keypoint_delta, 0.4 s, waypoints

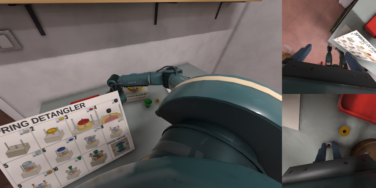R -145 539 477, 0 100 0, -85 0 53, 20. L -482 162 9, 0 100 0, 63 0 78, 110. Base. Head -51 41. Camera 551, 0 66 75, 100 0 0

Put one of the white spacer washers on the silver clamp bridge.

R512349549489499493510499504 B500500500 E501500
